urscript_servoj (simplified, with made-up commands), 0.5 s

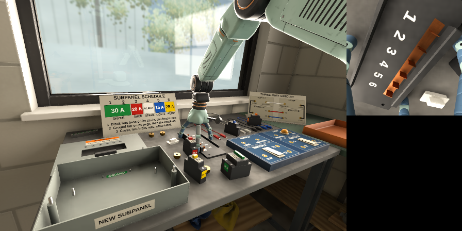R joints 9 47 79 2 46 -102, 568 -96 16, -1 0 -100, -2 100 0, 142, tips 0 -82 147, 71 41 147, -71 41 147. Torso joints 275. Base. Camera 32 279 330, 86 -41 -30, -42 -91 5
servoj([0.1620, 0.8281, 1.3800, 0.0328, 0.8057, -1.7739])
rq_move(0)
set_thumb([0.000, -0.082, 0.147])
set_index([0.071, 0.041, 0.147])
set_middle([-0.071, 0.041, 0.147])
set_torso([0.275])
set_base([0.000, 0.000, 0.0000])

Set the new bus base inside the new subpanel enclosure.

servoj([0.1619, 0.8268, 1.3820, 0.0326, 0.8041, -1.7736])
rq_move(39)
set_thumb([0.000, -0.068, 0.146])
set_index([0.058, 0.033, 0.147])
set_middle([-0.058, 0.033, 0.147])
